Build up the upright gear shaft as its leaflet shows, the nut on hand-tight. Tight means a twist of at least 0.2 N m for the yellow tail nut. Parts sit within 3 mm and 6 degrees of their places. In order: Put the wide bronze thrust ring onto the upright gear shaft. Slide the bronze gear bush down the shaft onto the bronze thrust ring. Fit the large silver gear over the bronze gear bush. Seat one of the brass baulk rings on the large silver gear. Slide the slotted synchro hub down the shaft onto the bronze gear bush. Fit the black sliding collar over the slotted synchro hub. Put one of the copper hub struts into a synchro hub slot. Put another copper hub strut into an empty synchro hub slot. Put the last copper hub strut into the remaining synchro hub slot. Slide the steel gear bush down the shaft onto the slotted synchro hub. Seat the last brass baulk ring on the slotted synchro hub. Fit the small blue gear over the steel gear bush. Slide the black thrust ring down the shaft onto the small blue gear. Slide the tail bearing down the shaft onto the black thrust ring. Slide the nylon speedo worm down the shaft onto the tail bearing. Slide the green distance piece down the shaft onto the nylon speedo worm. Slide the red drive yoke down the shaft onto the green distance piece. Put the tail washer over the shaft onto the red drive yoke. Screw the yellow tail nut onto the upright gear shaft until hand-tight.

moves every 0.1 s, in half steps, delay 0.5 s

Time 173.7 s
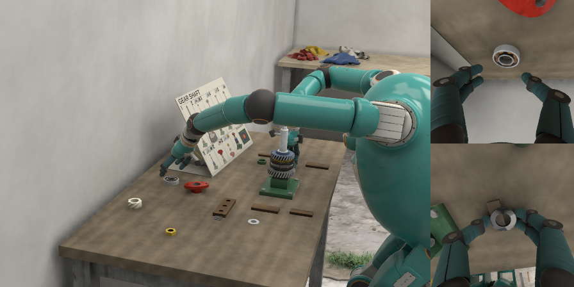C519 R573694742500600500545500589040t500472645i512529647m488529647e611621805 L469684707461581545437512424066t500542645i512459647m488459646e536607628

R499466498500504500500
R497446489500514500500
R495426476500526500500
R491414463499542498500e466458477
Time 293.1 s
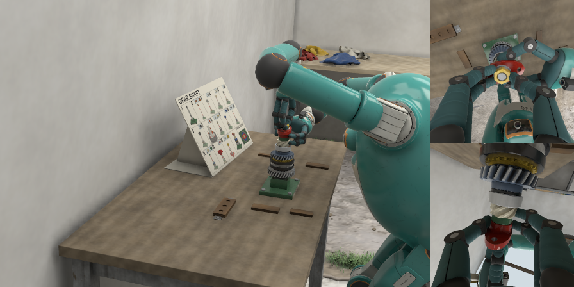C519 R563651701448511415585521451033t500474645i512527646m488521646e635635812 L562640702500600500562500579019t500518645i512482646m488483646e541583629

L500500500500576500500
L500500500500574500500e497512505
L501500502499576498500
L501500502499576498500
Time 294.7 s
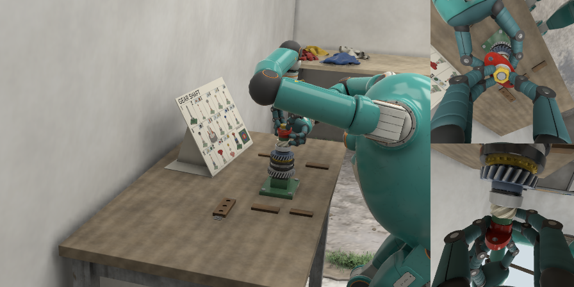C519 R563651701448511415585521451033t500475645i512527646m488521646e635635812 L561640701500600501553501415019t500518645i512481646m488483646e538594631

Rt500497500i500503500m500503500 Lt500503499i500495500m500497499
Rt500493500i500507500m500510500 Lt500508500i500492500m500491500
Rt500492500i500509500m500513500 Lt500510500i500490500m500487500
Ri500506500m500510500 Li500490500m500491500
Ri500501500m500505500 Li500491500
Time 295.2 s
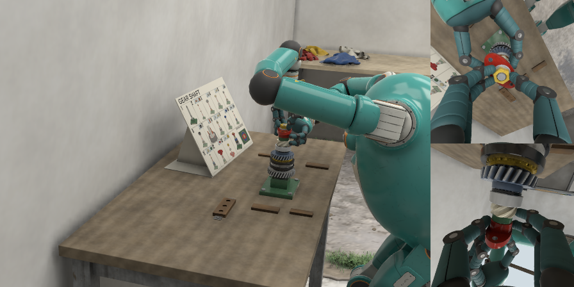C519 R564651702448510415584521451038t500472646i512530646m488524646e636635812 L562640701500600500552500415023t500521645i512481646m488481647e538594631

hold
R503500510i500498500 L498492501i500496500
R510500526 L499474498t500500501
R516500545 L499460482i500502500
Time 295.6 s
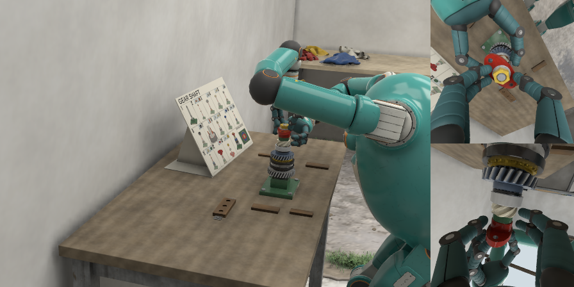C519 R564651702448510415584522451053t500465645i512537646m488533647e636635813 L562640701500600500552500415039t500529645i512473646m488472647e538594631

R522500560 L496458453e505470455
R523500570 L497468428i500503500e508460424
R524500572 L497482413e510472409
R524500572 L494492410
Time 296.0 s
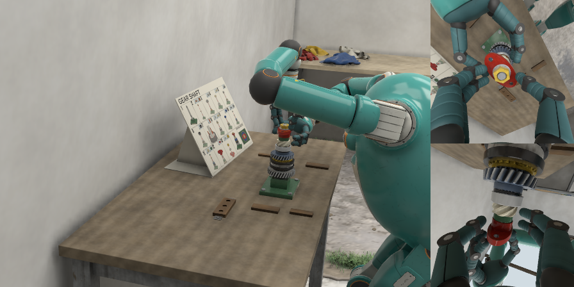C519 R564651704448510415584522451056t500463645i512537646m488536646e637635813 L561638701500600500552500415047t500532645i512466646m488469646e538594631

R524502572 L493496408
R522502565e550464500 L493496408e523502403
R518500553501500502500e537466499 L495494407e531498403
R512498532 L497494420e531504415
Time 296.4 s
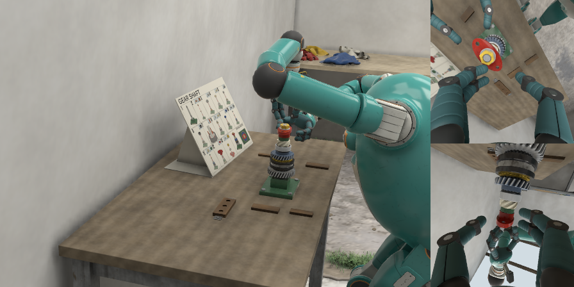C519 R569651717448511415584522451056t500463645i512536646m488536646e652632815 L561630690500600500552500415046t500532646i512468646m488469646e539588622

R504498513 L497496440e528500441
L498500465
L498498486
hold
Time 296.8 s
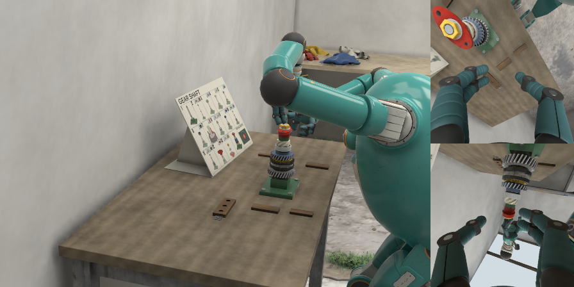C519 R574651732448511415584522451056t500463645i512536646m488536646e667624815 L559630669500600501552500415045t500532646i512469646m488469646e543587600

R500502500
hold
hold
hold
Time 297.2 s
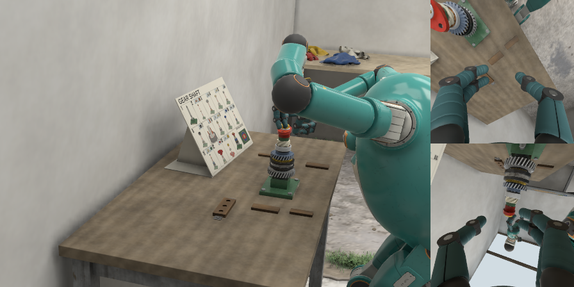C519 R575651735448510415584522451056t500463645i512536646m488536646e670622815 L559629658500600500552500415045t500532646i512469646m488469646e549587586

hold
hold
hold
hold
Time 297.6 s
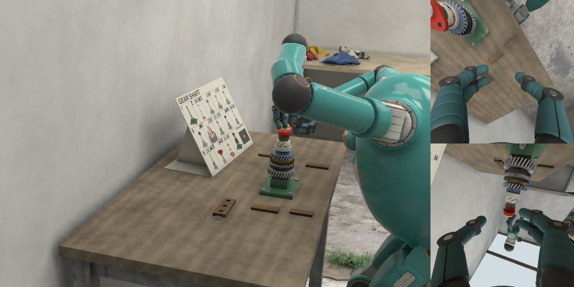C519 R575651735448510415584522451056t500463645i512536646m488536646e670622815 L559629658500600500552500415045t500532646i512469646m488469646e549587585

hold
hold
hold
hold
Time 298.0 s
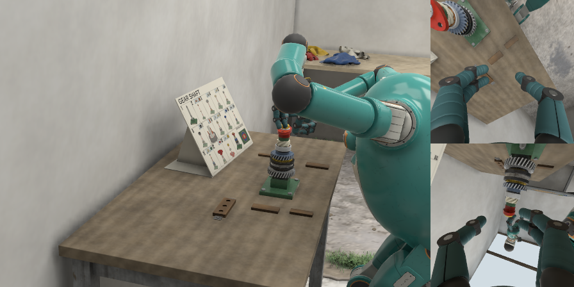C519 R575651735448510415584522451056t500463645i512536646m488536646e670622815 L559629658500600500552500415045t500532646i512469646m488469646e549587586

hold
hold
hold
hold
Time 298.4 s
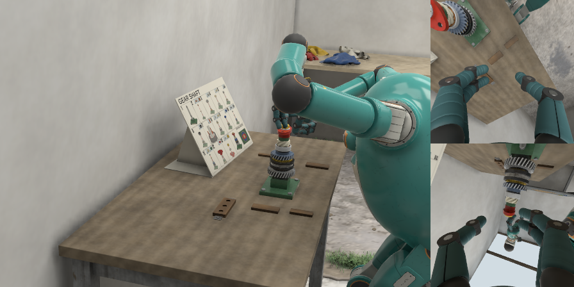C519 R575651735448510415584522451056t500463645i512536646m488536646e670622815 L559629658500600500552500415045t500532646i512469646m488469646e549587586

done
